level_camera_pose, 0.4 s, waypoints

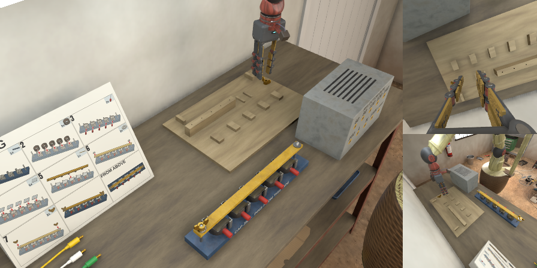R 208 755 1148, -1 100 0, -87 -1 -48, 34. Base. Camera 1740, 0 67 74, 100 0 0
R552689537499600500413499452034 B500500500

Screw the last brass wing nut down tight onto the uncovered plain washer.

R559695557499600500426500432034
